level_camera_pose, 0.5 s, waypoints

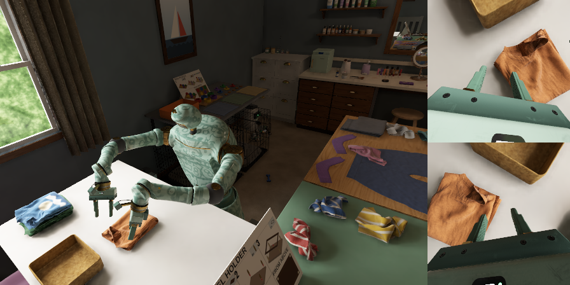R -557 830 858, -6 91 -41, -99 -10 -9, 52. L -396 829 746, -37 91 -19, -23 10 97, 52. Base. Camera 920, -3 49 87, 100 6 0
R361707465494591459401490491052 L401707436463591481477510597052 B500500500

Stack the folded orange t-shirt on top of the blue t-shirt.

R362709467493591459402502522055 L403709438463591481448497585052
